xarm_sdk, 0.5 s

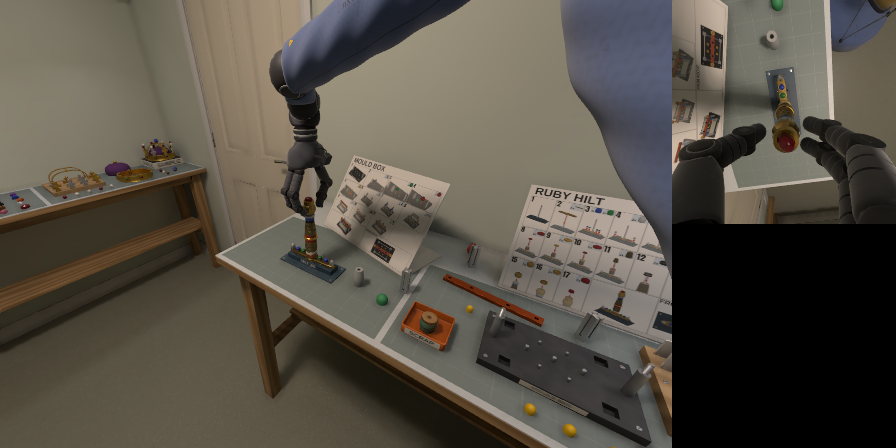R 827 100 1062, -1 -1 -100, -70 71 0, 46, tips 0 -35 177, 15 34 178, -15 34 178. Base. Head 2 28. Camera 147 1 1364, 88 3 -47, 3 -100 0
arm.set_servo_cartesian([827.3, 99.7, 1062.2, 180.0, -0.5, -135.3])
arm.set_gripper_position(258)
arm.move_thumb(0.0, -35.0, 176.8)
arm.move_index(15.2, 33.8, 178.2)
arm.move_middle(-15.2, 33.6, 177.9)
base.move(0.0, 0.0, 0.0)
head.move(2.0, 27.9)

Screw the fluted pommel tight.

arm.set_servo_cartesian([828.5, 102.0, 1063.1, 179.6, -0.2, -72.6])
arm.move_thumb(0.0, -35.0, 176.9)
arm.move_index(15.2, 33.9, 178.1)
arm.move_middle(-15.2, 33.6, 177.8)
base.move(0.0, 0.1, 0.0)
